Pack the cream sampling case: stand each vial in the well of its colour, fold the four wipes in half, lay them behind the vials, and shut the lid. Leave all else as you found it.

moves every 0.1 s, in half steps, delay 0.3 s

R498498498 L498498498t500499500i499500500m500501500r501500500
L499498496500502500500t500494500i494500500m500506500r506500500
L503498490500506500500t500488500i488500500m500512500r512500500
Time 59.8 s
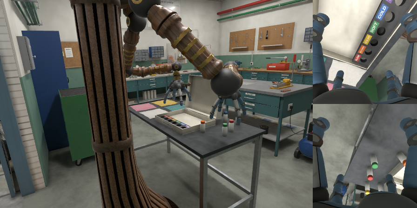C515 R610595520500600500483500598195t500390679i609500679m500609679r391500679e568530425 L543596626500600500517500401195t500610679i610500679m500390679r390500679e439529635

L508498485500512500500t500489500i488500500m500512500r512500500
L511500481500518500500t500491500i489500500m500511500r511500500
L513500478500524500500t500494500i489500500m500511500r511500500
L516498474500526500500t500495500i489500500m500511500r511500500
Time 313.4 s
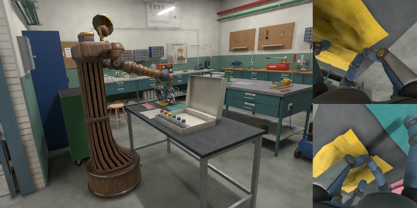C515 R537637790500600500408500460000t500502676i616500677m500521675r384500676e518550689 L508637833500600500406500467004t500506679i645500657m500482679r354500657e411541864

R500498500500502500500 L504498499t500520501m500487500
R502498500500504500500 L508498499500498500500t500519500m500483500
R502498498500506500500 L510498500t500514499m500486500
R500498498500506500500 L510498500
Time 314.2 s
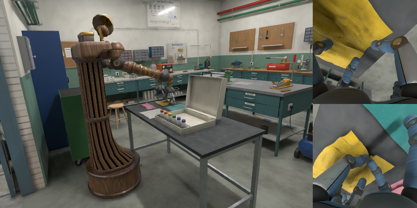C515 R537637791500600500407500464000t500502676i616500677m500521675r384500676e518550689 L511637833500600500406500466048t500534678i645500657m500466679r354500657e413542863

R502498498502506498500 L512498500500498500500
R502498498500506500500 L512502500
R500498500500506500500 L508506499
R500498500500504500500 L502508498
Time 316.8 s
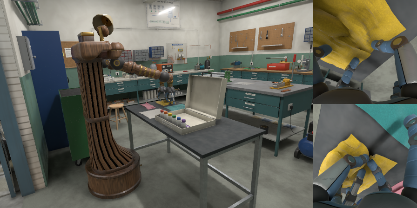C515 R539637792500600500404500474000t500502676i616500677m500521675r384500676e517551690 L516643834500600500407499464050t500534679i645500657m500465679r354500657e417545858

Lt500501500
Lm500500501
hold
hold
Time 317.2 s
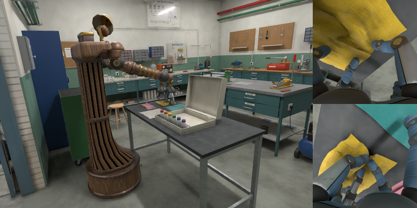C515 R539637791500600500404500474000t500502676i616500677m500521675r384500676e517551690 L516643834499600500407499464050t500535678i645500657m500465678r354500657e418546858

Lt500500501
Lm500499501
Lt500499501m500501501
Lt500495500m500505500
hold
L498504498t500499499m500506499
L496504497t500492496i500500501m500512495r502500502
Lt500485493i497500503m500522489r505500505
Lt500479490i492500506m500529484r508500506
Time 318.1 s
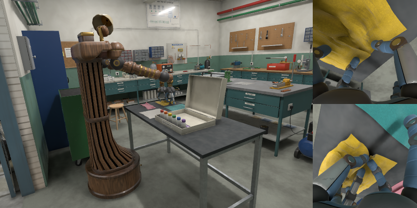C515 R539637791500600500404500474000t500502676i616500677m500521675r384500676e517551690 L516643834500600500407500464046t500533679i645500657m500467680r354500657e418546858

L498498498t500485492i493500506m500521488r508500506
Lt500492496i492500506m500511494r508500506
Lt500512509i506500495m500482513r492500494
Lt500512510m500483514
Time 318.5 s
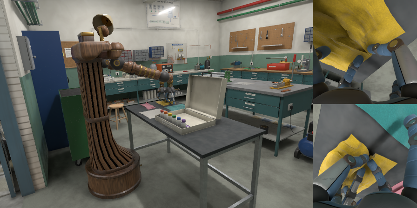C515 R539637792500600500404500474000t500502676i616500677m500521675r384500676e517551690 L516644834500600500407500464012t500518673i642500660m500487670r358500661e417546858

Lt500506507m500486511
Lt500494502m500498503
Lt500488501m500502501
L498502500t500492501m500503501
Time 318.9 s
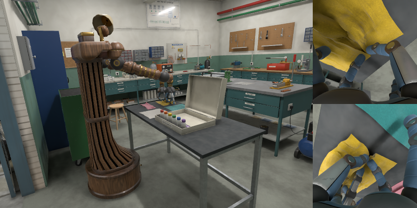C515 R539637792500600500404500474000t500502676i616500677m500521675r384500676e517551690 L516644834500600500407500464017t500521677i642500660m500484675r357500660e417546858

Lt500497499m500504500
Lm500505500
Lm500505500
Lm500505500
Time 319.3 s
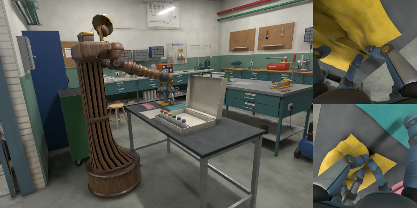C515 R539637791500600500404500474000t500502676i616500677m500521675r384500676e517551690 L515643834499600500407499464011t500512679i645500658m500482679r354500658e417546858

L496504497t500498499m500503498
Lt500490495i497500503m500514491r503500502
Lt500483490i494500505m500524484r507500506
Lt500481488i492500506m500526482r507500506
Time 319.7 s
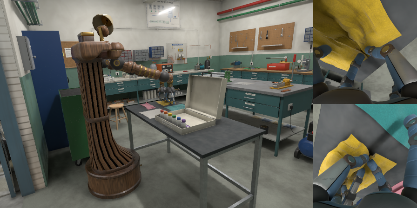C515 R539637792500600500404500474000t500502676i616500677m500521675r384500676e517551690 L516643834500600500407500464008t500513679i645500658m500486679r354500658e417546858

Li492500506r508500506
Li492500506r508500506
Lt500483489i492500505r508500506
R500494498 L498496500i492500505r508500505
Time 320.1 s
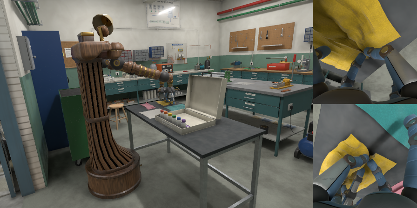C515 R539637792500600500404500474000t500502676i616500677m500521675r384500676e517551690 L515644834500600500407499464000t500510677i639500663m500489677r360500663e417546858

R500490498 L498490500i492500505r508500505
R502484498 L496480499i493500504r508500505
R502478498 L496472499i493500504r508500505
R504472499 L496468499i493500504r507500504
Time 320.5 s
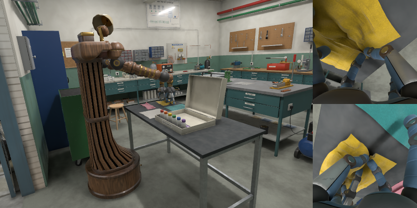C515 R539637792500600500404500474000t500502676i616500677m500521675r384500676e517551690 L515643834499600500407499464000t500509677i631500668m500490677r368500669e417546858

R504472499 L496466499i494500503r504500502
R504472499 L496464501i494500503
R504472499 L498462500i495500503r501500500e501478504
R502470498 L498462500r502500501
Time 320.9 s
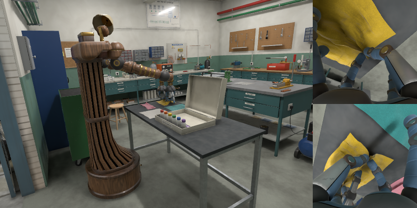C515 R540633792500600500404500474000t500502676i616500677m500521675r384500676e518549690 L515638834500600500407500464000t500509677i623500673m500490677r378500675e416544860

R500470498 L496464499500498500500
R500470500 L496464499r503500501
R500470500 L498464500r502500500
R498472498 L498464500
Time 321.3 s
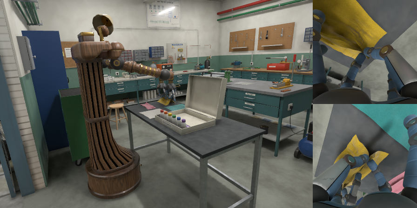C515 R541626792500600500404500474000t500502676i616500677m500521675r384500676e519546689 L515630834500600500407500464000t500509677i617500676m500490677r381500676e416539862

R498472498e503484507 L498464500r501500500
R498470498e503484507 L498464500
R498470498e503484507 L498464498
R498474498 L498468498
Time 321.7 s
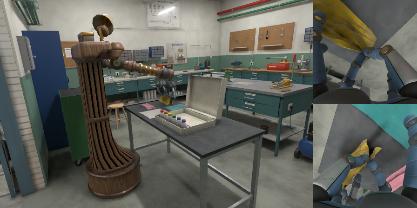C515 R541620792500600500404500474000t500502676i616500677m500521675r384500676e520544689 L514623835500600500407500463000t500509677i616500677m500490677r384500676e415536863

R498476498 L498470498e506482499
R498482498 L498476498
R498488498 L498484498
R498494498
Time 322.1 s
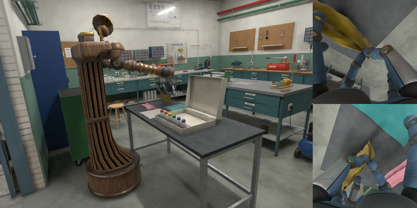C515 R541614792500600500403500474000t500502676i616500677m500521675r384500676e521540688 L514616835500600500407500463000t500509677i616500677m500490677r384500677e414532864

hold
hold
hold
hold
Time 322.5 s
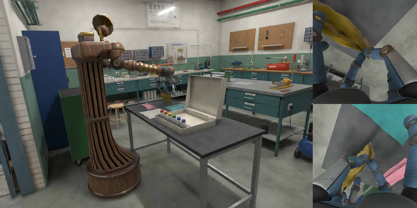C515 R541612791500600500403500474000t500502676i616500677m500521675r384500676e521539688 L514612835500600500407500463000t500509677i616500677m500490677r384500677e414530865

hold
hold
hold
hold
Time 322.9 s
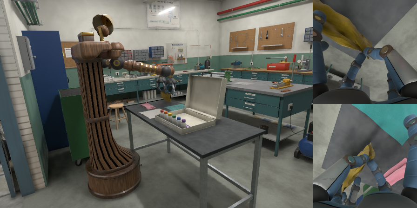C515 R541612791500600500404500474000t500502676i616500677m500521675r384500676e521539688 L514612835500600500407500463000t500509677i616500677m500490677r384500677e414530865

hold
hold
hold
hold
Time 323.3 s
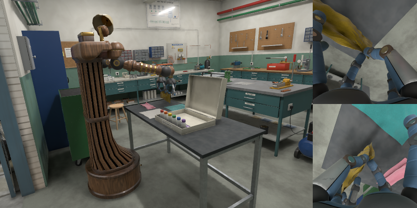C515 R541612791500600500404500474000t500502676i616500677m500521675r384500676e521539688 L514612835500600500407500463000t500509677i616500677m500490677r384500677e414530865

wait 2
R493498495 L493496495
R485498492 L485496492
R478498487 L478498487
R470498481 L470500483
R465498477 L465498479
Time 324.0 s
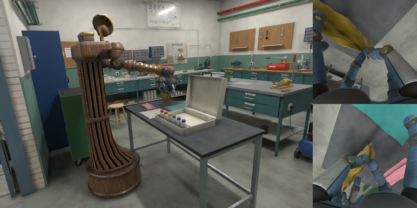C515 R541612791500600500404500474000t500502676i616500677m500521675r384500676e521539688 L514612834500600500407500463000t500509677i616500677m500490677r384500677e414530865

R461498476 L461498476e482502509
R461498476 L459500476e482500509
R461498478 L461498478
R461498478 L461498478
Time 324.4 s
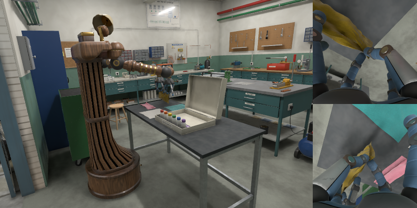C515 R535612788500600500404500474000t500502676i616500677m500521675r384500676e522540684 L508612831500600500407500463000t500509677i616500677m500490677r384500677e410531867

R461498476e501506482 L459500478
R459500476e500506484 L459500476
R459500476e500506486 L461498476
R461498476 L461498476
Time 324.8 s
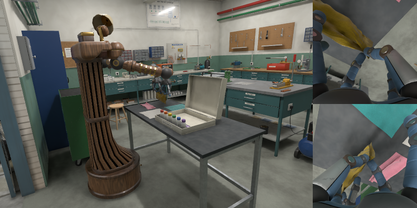C515 R527612783501600500404501474000t500502676i616500677m500521675r384500676e522543678 L499612827500600500407500463000t500509677i616500677m500490677r384500677e405531870

R461498476 L459500476e485504506
R459498476 L459500476e485502506
R459498478 L461498476e485502506
R461502478 L461502478e485504506
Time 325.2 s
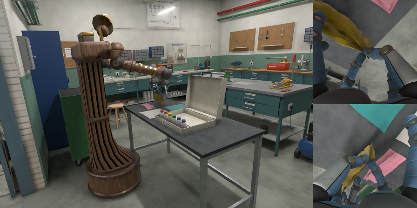C515 R518612778501600500403501474000t500502676i616500677m500521675r384500676e522544674 L491612821500600500407500463000t500509677i616500677m500490677r384500677e400532872

R463508478 L463508478
R474520484 L472520484
R485532490 L485532490
R500538500 L502538500
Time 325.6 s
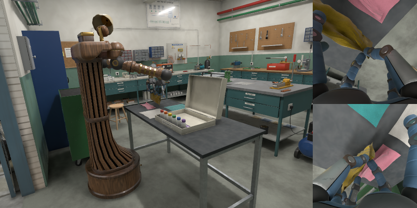C515 R509612773500600500404500474000t500502676i616500677m500521675r384500676e522545670 L482613817500600500407500463000t500509677i616500677m500490677r384500677e395532874

R513538508 L515536508
R523534511 L521534511
R525532512 L522532513
R525528512 L526528514e518510491
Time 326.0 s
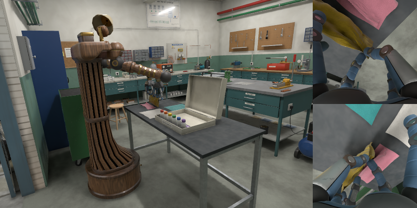C515 R506618772500600500403500474000t500502676i616500677m500521675r384500676e520550668 L479619815500600500407500463000t500509677i616500677m500490677r384500677e394536874

R526526514 L528526512e520510489
R530526515 L528526514e520510489
R530526517 L528526516
R528526516 L530524517
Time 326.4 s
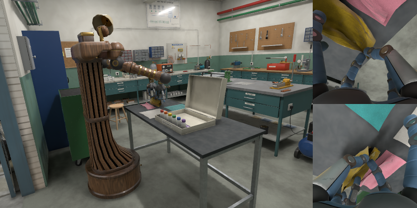C515 R511626775500600500404499474000t500502676i616500677m500521675r384500676e519552671 L484627818499600500407499463000t500509677i616500677m500490677r384500677e397540872

R530524517 L530522515
R532520517e499498522 L530520517
R532518517 L532518517
R530514515 L530516517
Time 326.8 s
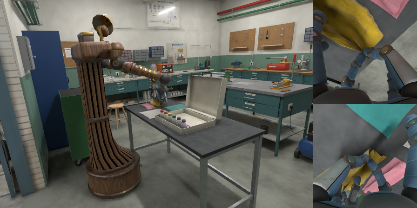C515 R518632778500600500404499474000t500502676i616500677m500521675r384500676e519554674 L491633822499600500407499463000t500509677i616500677m500490677r384500677e401542869

R526510514 L526512514
R521506511 L521506511
R513504506 L513502508
L506500501e509496495
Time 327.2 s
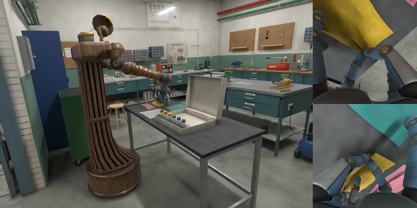C515 R525637782499600500404499474000t500502676i616500677m500521675r384500676e518554679 L498638826499600499407499463000t500509677i616500677m500490677r384500677e405544866

R500500500
hold
hold
L498498500
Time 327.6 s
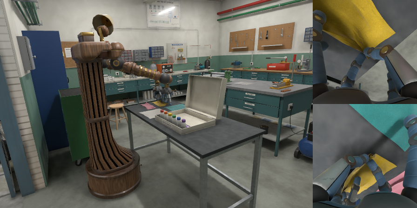C515 R529638784500600500404500474000t500502676i616500677m500521675r384500676e518554681 L502639828500600499407499463000t500509677i616500677m500490677r384500677e407545865

Rt500514490m500479488 Lt500484490m500524484
R500498500t500501496i508500496m500488493r493500497 L500498500t500495494i508500496m500512490r493500497
R502498500t500478502i517500491m500505500r480500489 L502498500t500515500i519500490m500489499r483500491
R506496501t500461503i525500484m500518503r476500486 L506498501t500530503i523500486m500472502r477500487
R506496503t500463504i517500489m500523506r480500487 L508496503t500528503i521500486m500467504r484500490
R506498503i514500490m500517504r486500489 L506496503t500518502i512500490m500477504r486500489
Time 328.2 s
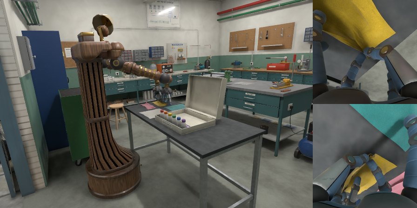C515 R529638785500600500404500474000t500501676i617500676m500520675r383500676e518554681 L502639828500600500407500463000t500510677i617500677m500490676r383500676e407544865

R506498503i508500494 L506498503i509500492r495500495
R508496503i506500495m500502500 L508498503i505500496r490500491
R508496503 L508498503i505500496
R508498503 L506498503i505500496r491500492
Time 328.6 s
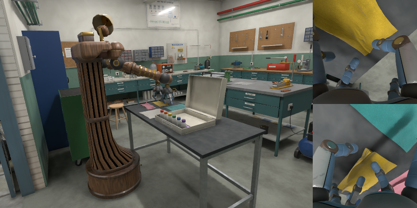C515 R531638785500600500404500474056t500462679i640500662m500538679r358500661e518554682 L503639829500600500407500463056t500538679i640500663m500462678r363500665e408544865

R508498503 L505498505r495500496
R508498503 L505496505r495500496
R506496503 L506496503r498500498
R506496503 L508498501
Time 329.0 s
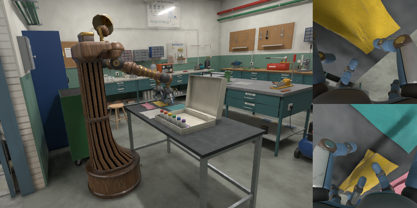C515 R532638786500600500404500474060t500460679i646500658m500540679r356500660e518553684 L505639830500600500407500463060t500540679i645500659m500460679r357500661e409544864

R506498503 L508498501
R506498501 L506498503r498500498
R504496501 L504496503
R500490500 L500490500
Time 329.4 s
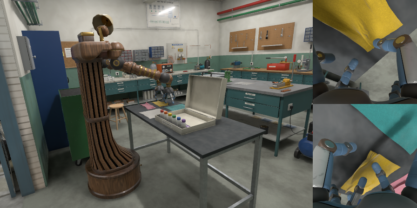C515 R534638787500600500404500474060t500460679i646500657m500540679r356500660e518553685 L507638831500600500407500463060t500540679i646500657m500460679r355500659e410544863

R498484498 L498482500
R498474498 L498472500
R498464498 L498464498e506480503
R498458500 L498458498e505472505
